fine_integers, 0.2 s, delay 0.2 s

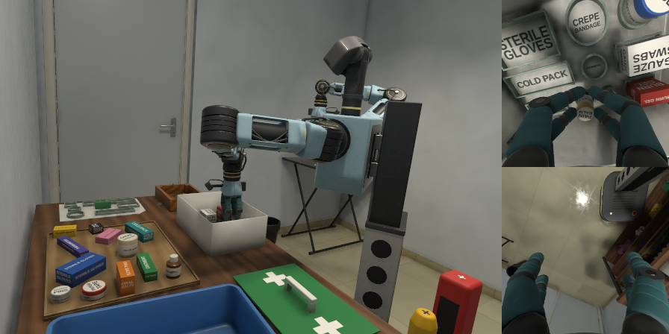R 263 -395 328, 0 0 -100, 0 100 0, 112, tips 19 -66 131, 19 66 131, -19 66 131, -19 -66 131. L 377 158 56, -2 -3 -100, 70 -71 1, 3, tips 19 12 129, 19 -8 127, -19 -20 131, -19 20 131. Base. Camera -146 1064 439, 44 -88 -19, -88 -47 8
26332,-39465,32775,12,-31394,-16,11170,1858,-6584,13116,1857,6569,13122,-1857,6569,13122,-1857,-6568,13122,37659,15833,5631,28874,11769,-527,329,1858,1156,12858,1857,-793,12713,-1857,-1979,13057,-1857,2003,13055,0,0,0

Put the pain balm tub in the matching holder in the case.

26339,-39473,32768,13,-31404,-10,11170,1858,-6583,13117,1857,6567,13123,-1857,6567,13123,-1857,-6567,13123,37580,16027,5129,28829,11898,-537,0,1859,171,12390,1857,465,12078,-1857,412,12056,-1857,-354,12054,0,4,0
